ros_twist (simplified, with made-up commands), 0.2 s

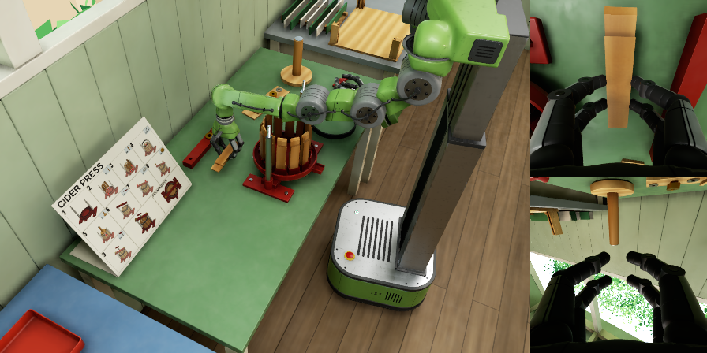R 316 -229 157, 77 -64 -1, 64 77 -1, 20, tips 18 -18 147, 18 18 147, -18 18 147, -18 -18 147. L 667 157 51, 0 0 -100, 98 -19 0, 27, tips 18 22 146, 18 -22 146, -18 -22 146, -18 22 146. Base. Camera 224 1303 1228, 17 -66 -73, -97 -26 0

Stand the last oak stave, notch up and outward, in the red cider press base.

right_twist: {linear: {x: 0.001, y: 0.000, z: 0.029}, angular: {x: 0.00, y: 0.00, z: 0.00}}
right_gripper: {position: 0.021}
right_thumb: {thumb_x: 0.000, thumb_y: 0.000, thumb_z: 0.000}
right_index: {index_x: 0.000, index_y: 0.000, index_z: 0.000}
right_middle: {middle_x: 0.000, middle_y: 0.000, middle_z: 0.000}
right_ring: {ring_x: 0.000, ring_y: 0.000, ring_z: 0.000}
left_twist: {linear: {x: 0.002, y: 0.002, z: 0.030}, angular: {x: 0.00, y: 0.00, z: 0.00}}
left_gripper: {position: 0.013}
left_thumb: {thumb_x: 0.000, thumb_y: 0.000, thumb_z: 0.000}
left_index: {index_x: 0.000, index_y: 0.000, index_z: 0.000}
left_middle: {middle_x: 0.000, middle_y: 0.000, middle_z: 0.000}
left_ring: {ring_x: 0.000, ring_y: 0.000, ring_z: 0.000}
cmd_vel: {linear: {x: 0.000, y: 0.000}, angular: {z: 0.00}}
